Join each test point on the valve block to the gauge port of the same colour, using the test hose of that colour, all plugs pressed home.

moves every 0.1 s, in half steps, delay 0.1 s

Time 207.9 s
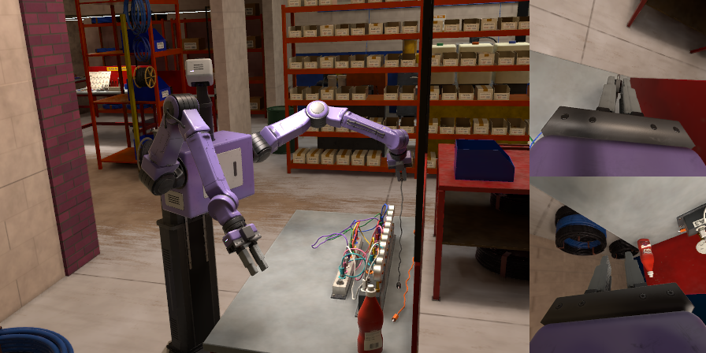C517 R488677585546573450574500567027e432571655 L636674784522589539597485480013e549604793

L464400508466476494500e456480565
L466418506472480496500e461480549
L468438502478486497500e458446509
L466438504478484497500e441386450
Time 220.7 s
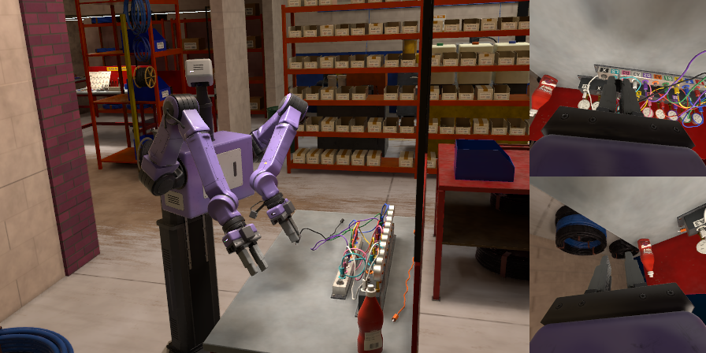C517 R488677585546573449574500567027e432571655 L519684649550584478539501592013e520588724

L611492415486514469500e502532474
L623500426486516471500e515536481
L618518436488516471500e527550482
L601542449488518473500e529558480
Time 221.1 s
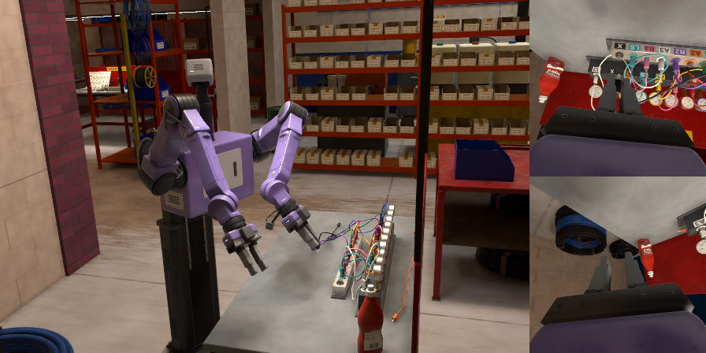C517 R488677585546573449574500567027e432571655 L538684636560573468547501588013e521595720

L576560463491516479500e523560476
L553568479493514484500e513552477
L531560488495508490500e505544480
L520548495e503536484
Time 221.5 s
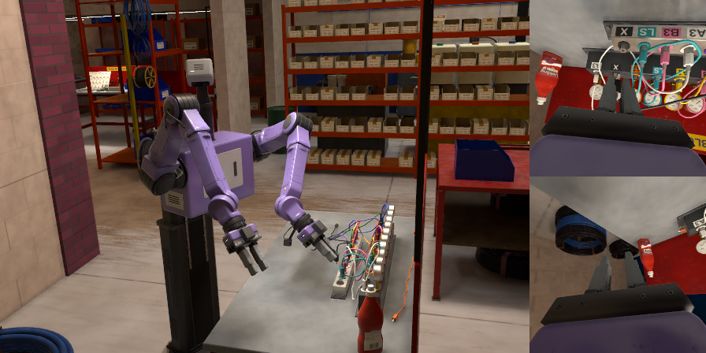C517 R488677585546573449574500567027e432571655 L548694631564565460553500585013e524604716

L510532497500502496500
L506518500
hold
L502502500
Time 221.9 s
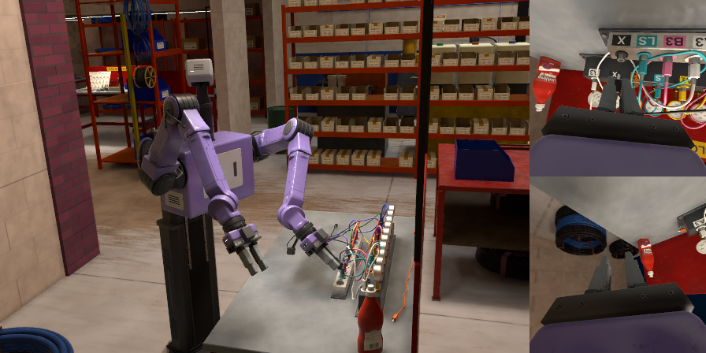C517 R488677585546573449574500567027e432571655 L549698631565564459554499584013e524607715

hold
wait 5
L500510500
L500520500
L500530500
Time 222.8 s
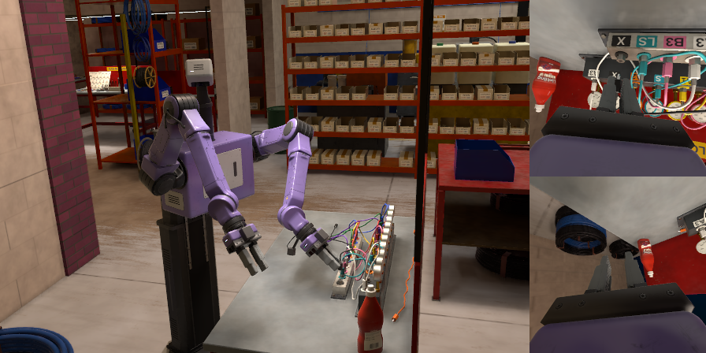C517 R488677585546573449574500567027e432571655 L549699631565564459554499584013e524607715

L500530500
L500526500
L500522500
L500520500
